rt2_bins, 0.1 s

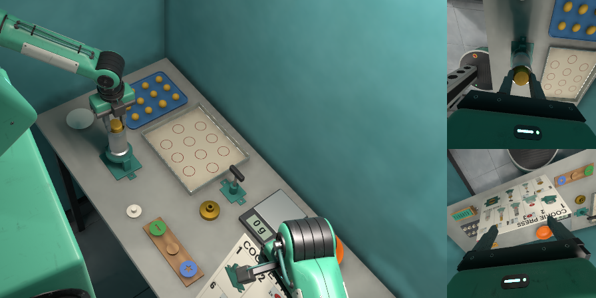R 459 -199 398, 0 0 -100, 0 100 0, 110. L 384 466 188, 0 0 -100, 100 7 0, 34. Base. Camera 131 -398 1281, 35 48 -80, 87 -48 9

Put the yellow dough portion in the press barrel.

0 128 128 128 128 128 128 0 128 128 127 128 128 128 152 128 128 128
